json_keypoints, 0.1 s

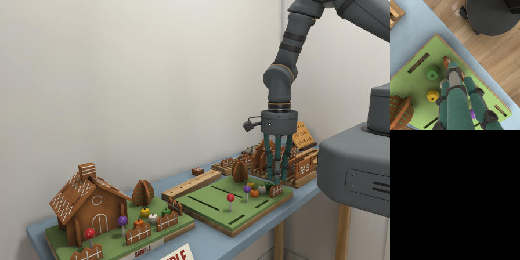R 374 -105 83, 1 0 -100, -100 0 -1, 30. Base. Camera -9 572 381, 72 -66 -19, -68 -73 -4
{"arm": {"points": [372.4, -105.0, 203.4, 398.6, -105.4, 83.7, 348.7, -105.5, 83.2]}, "base": [0.0, 0.0, 0.000]}

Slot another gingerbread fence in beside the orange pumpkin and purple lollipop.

{"arm": {"points": [408.3, -120.5, 232.2, 435.6, -121.4, 112.4, 383.5, -120.5, 111.9]}}
